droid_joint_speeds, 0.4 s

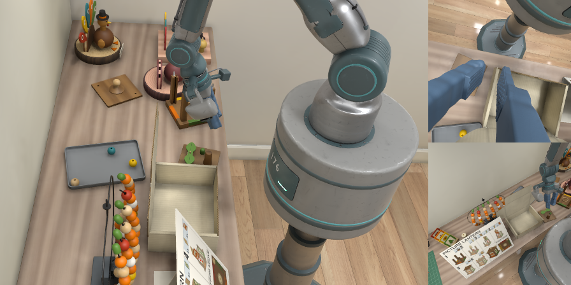R joints 39 42 127 -8 35 -11, 262 -211 241, -36 19 -91, 37 93 5, 22. Torso joints 426. Base. Camera 734 757 1218, -32 -64 -70, -93 35 10

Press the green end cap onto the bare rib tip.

[0.32, 0.50, -0.21, -0.43, -0.45, -0.42, 0.75, 0.000, 0.000, 0.000, 0.000]
